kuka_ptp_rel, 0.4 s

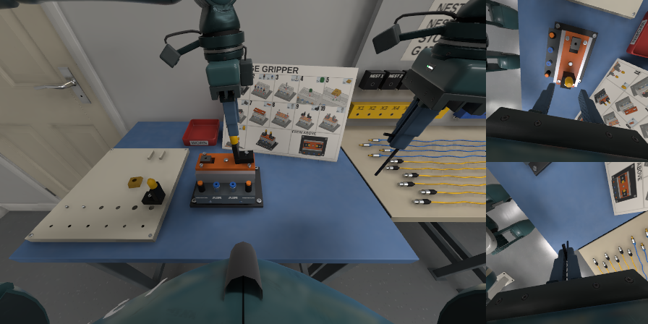R joints 137 61 -103 116 -58 106 -14, 340 -266 1085, 0 -1 -100, 94 -35 0, 4. L joints 130 18 -107 90 130 -84 -25, 423 20 1069, 0 -9 -100, 100 -1 0, 46. Torso joints 312. Base. Head 0 43. Camera 112 -1 1245, 73 0 -68, 0 -100 0

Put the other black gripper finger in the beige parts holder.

R: PTP_REL {A1 -0.02, A2 0.14, A3 -0.02, A4 0.05, A5 -0.06, A6 0.00, A7 -0.07}
R: GRIP(0.0)
L: PTP_REL {A1 -0.59, A2 -0.75, A3 -0.07, A4 -0.23, A5 -0.39, A6 0.57, A7 0.35}
